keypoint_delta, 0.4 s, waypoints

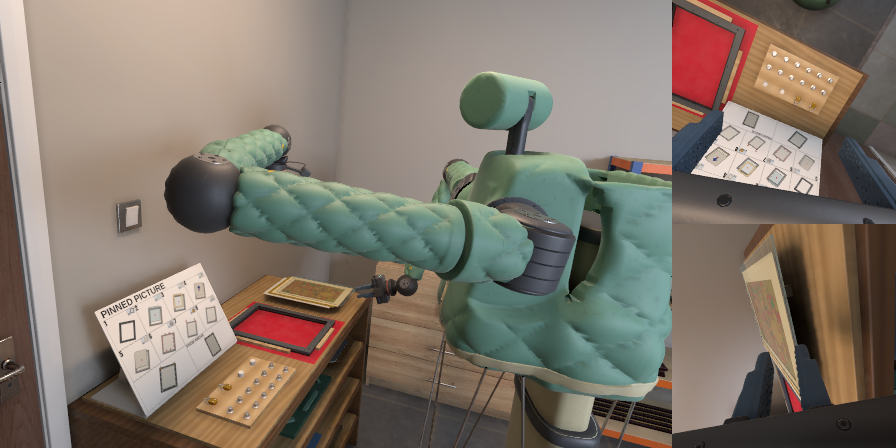R 145 716 1663, -89 34 32, 32 94 -12, 22. L -155 283 1115, 0 100 0, -15 0 -99, 110. Base. Camera 794, 2 25 97, 100 -6 0

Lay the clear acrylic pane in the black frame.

R465525512500501501500501501 L500500500500500500500500500 B500500500
